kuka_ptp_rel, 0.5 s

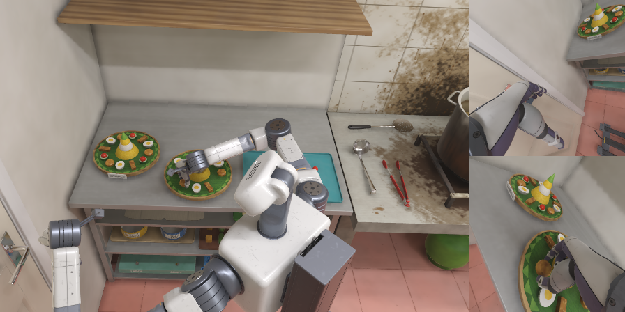R joints 88 37 -100 102 48 -76 89, 606 -149 58, 0 0 -100, 97 -26 0, 20, tips 15 21 124, 15 69 126, 6 44 67, -10 41 60, -21 40 54. L joints 42 68 -10 117 68 -96 29, 491 386 245, 0 0 -100, -100 0 0, 96, tips 15 12 123, 21 -106 124, 4 -106 125, -13 -107 122, -28 -104 102. Torso joints 629. Base. Camera -299 550 1268, 49 -54 -68, -72 -70 4

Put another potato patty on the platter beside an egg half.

R: PTP_REL {A1 -2.12, A2 -0.41, A3 -0.53, A4 -1.07, A5 -2.14, A6 1.31, A7 0.77}
R: GRIP(5.3)
L: PTP_REL {A1 -0.10, A2 0.07, A3 0.09, A4 0.04, A5 0.05, A6 0.05, A7 0.01}
